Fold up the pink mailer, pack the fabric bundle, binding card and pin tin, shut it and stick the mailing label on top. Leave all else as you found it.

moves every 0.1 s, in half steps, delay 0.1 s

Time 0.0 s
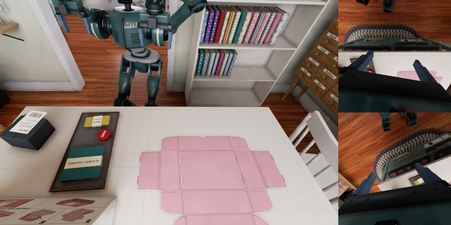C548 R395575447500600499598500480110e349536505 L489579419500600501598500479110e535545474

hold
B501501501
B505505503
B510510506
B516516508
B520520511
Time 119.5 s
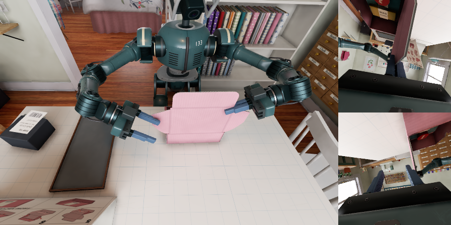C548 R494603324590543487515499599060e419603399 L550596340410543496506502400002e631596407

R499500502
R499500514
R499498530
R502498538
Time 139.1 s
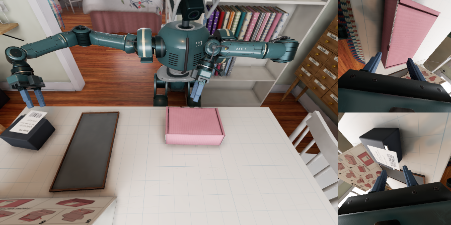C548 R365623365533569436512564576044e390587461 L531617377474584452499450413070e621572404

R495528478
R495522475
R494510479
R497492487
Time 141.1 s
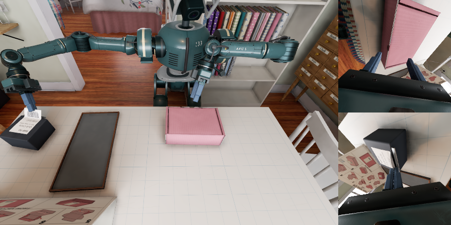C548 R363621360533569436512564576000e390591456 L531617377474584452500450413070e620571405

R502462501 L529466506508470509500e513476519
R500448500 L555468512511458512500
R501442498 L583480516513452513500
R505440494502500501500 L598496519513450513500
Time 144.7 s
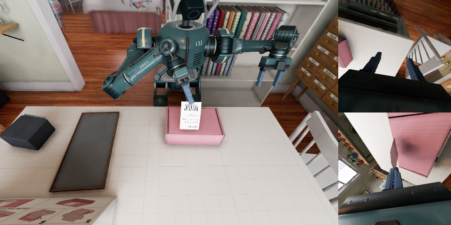C548 R526602356541570441500564577000e444610387 L619611397501596474600500506070e659592464

hold
hold
R502512501502500501500
R503526505
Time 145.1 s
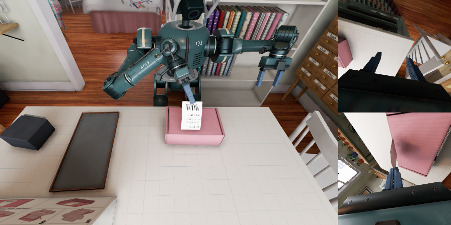C548 R527602357542569441501564576000e444611387 L619611397501596474600500506070e659592464

R502536520
R500540534500498500500
R499544536
R500548531
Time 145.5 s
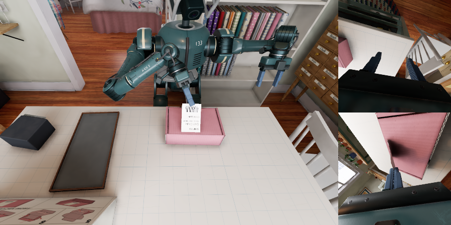C548 R527610362542570442500564577000e442616389 L619611397501596474600500506070e659592464

R501548521
R501544514
R499534507
R499524504
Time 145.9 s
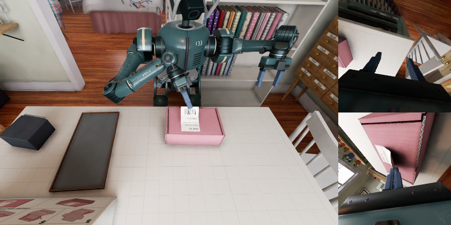C548 R527620366542570442500564577000e440622392 L619611397501596474600500506070e659592464

R499516502
R500510500
hold
hold
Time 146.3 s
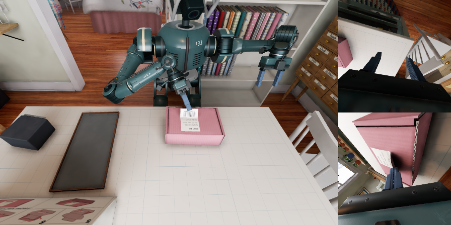C548 R527622366542569441500565576000e439623393 L619611397501596474600500506070e659592464

R500510500504500501514
hold
R500504497
R500500497500500500500
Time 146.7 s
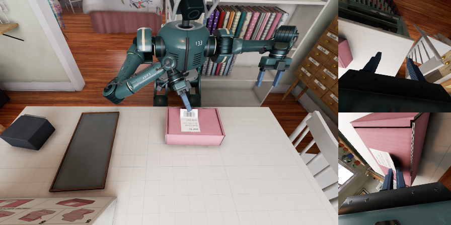C548 R527623366542570442500564577014e439623393 L619611397501596474600500506070e659592464

R500496500
R501484508
R500470518
R501462524
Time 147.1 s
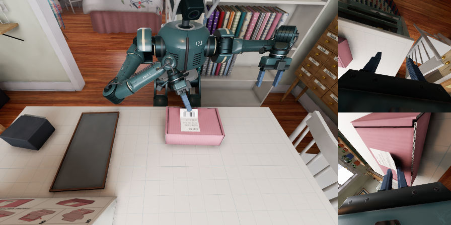C548 R527620368542570442500564577014e440621391 L619611397501596474600500506070e659592464

R501464524
R499468507
R500476490
R500488487
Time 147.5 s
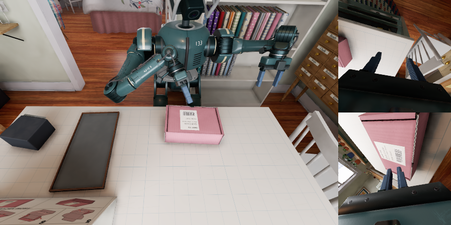C548 R527613370542570442500564577014e443617389 L619611397501596474600500506070e659592464

hold
hold
R500498500
R500500497500502500486
R499506486505502504500
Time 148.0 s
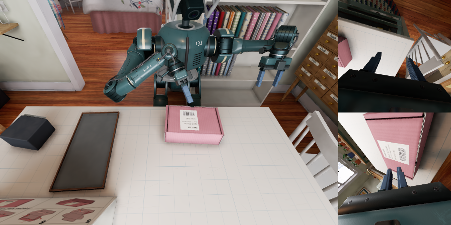C548 R527612369542570442500564577014e443617389 L619611397501596474600500506070e659592464

R499516470511502506500
R495524452515502510500
R494530438520502514500
R494530432521502515500
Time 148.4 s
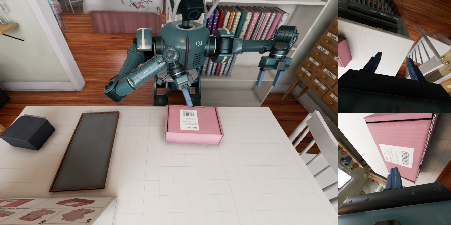C548 R526616361537577448497557582000e444616388 L619611397501596474600500506070e659592464

R494532438521504515500
R494540456514502511500
R496544476508502506500
R498530490
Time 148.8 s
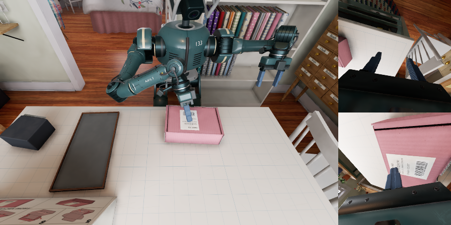C548 R525624350528586458494545589000e446616388 L619611397501596474600500506070e659592464

R501508498500500500500
R501490506
R501476514
R502476535
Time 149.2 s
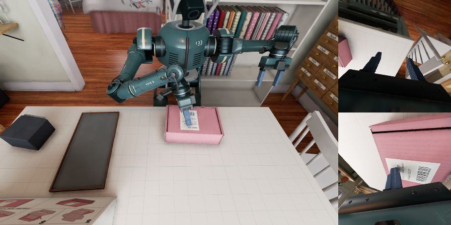C548 R525624350528587459494544589000e447615387 L619611397501596474600500506070e659592464

R502492551e487484500
R501516540e479492503
R499530520
R501526508
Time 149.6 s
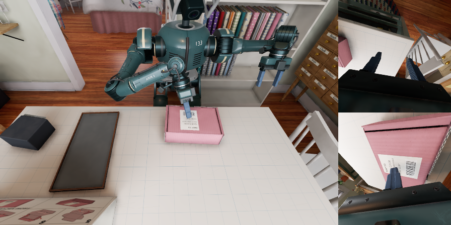C548 R525625358528587458494545589000e444614388 L619611397501596474600500506070e659592464

R502506504
R502490507
R501476514
R500476534e494470495
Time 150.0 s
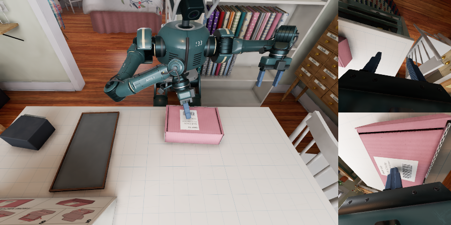C548 R526625359528587459494545589000e445614387 L619611397501596474600500506070e659592464

R502492548e487470497
R501516540
R501532521
R501526508
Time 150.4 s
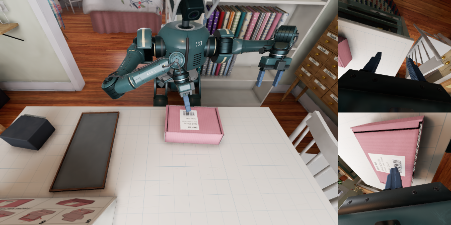C548 R526626368528587458494545589000e443612388 L619611397501596474600500506070e659592464

hold
hold
R500494500500500500500
R500480500498500499540
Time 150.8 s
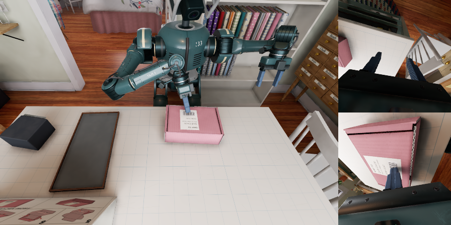C548 R526626368528586458494545589000e443612388 L619611397501596474600500506070e659592464

R491456498494500495540
R480440496491500492540
R461440494489500491540
R448448494489500494540
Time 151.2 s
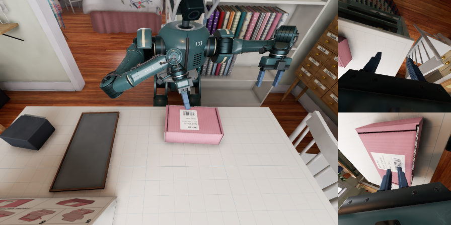C548 R523617368531583454496550587025e438608389 L619611397501596474600500506070e659592464

R437458492489500494540
R433464494489500494540
R430470494491500492540
R431468492491500492533
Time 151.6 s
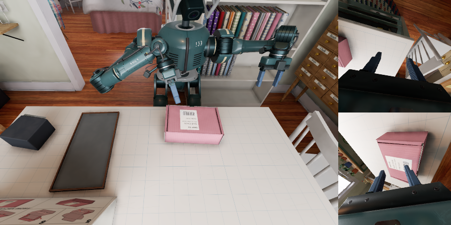C548 R509608366535577447499557582061e424607396 L619611397501596474600500505070e659592464

R437472492491500495500
R447476495493500496500
R463482498495500496500
R477490497497500497500
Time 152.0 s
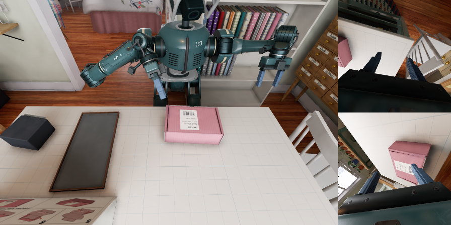C548 R496602365539572443501562579090e414606404 L619611397501596474600500506070e659592464

R488496498
hold
hold
hold
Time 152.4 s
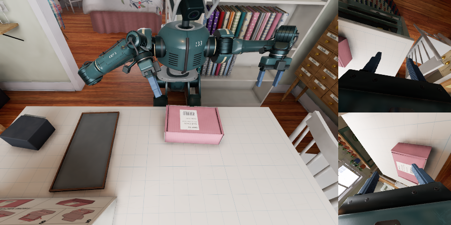C548 R494601365539571442502562578090e412607406 L619611397501596474600500506070e659592464

hold
hold
hold
hold
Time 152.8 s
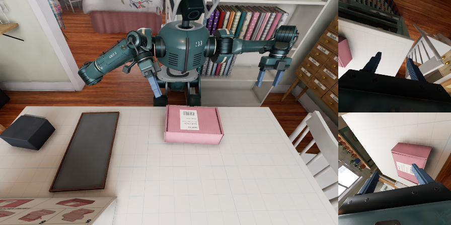C548 R494601365539572442502562578090e412606406 L619611397501596474600500506070e659592464

hold
hold
hold
hold
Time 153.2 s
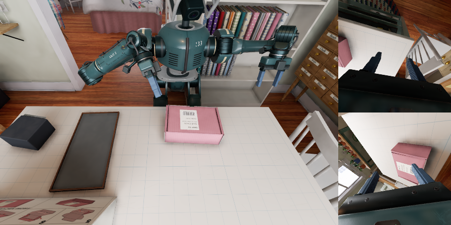C548 R494601365539572442502562578090e412606406 L619611397501596474600500506070e659592464

done
